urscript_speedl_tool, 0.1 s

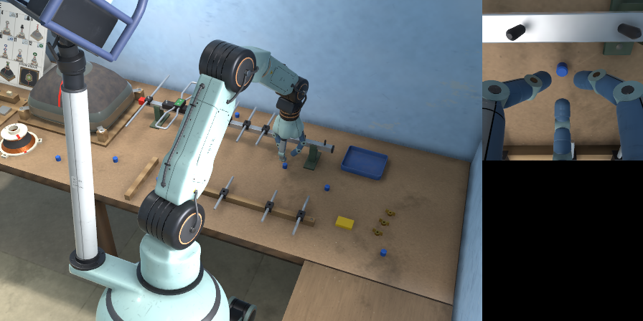R 146 1132 1267, 0 100 1, 61 0 -79, 28, tips 0 -22 147, 19 11 147, -20 11 147. Base. Camera 1915, 0 68 74, 100 0 0

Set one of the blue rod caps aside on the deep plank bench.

speedl(in_tool([-0.009, -0.007, 0.118, 0.00, 0.00, 0.00]), a=5)
rq_move(205)
set_thumb([0.000, 0.000, 0.000])
set_index([0.000, 0.000, 0.000])
set_middle([0.000, 0.000, 0.000])
set_base([0.000, 0.000, 0.00])
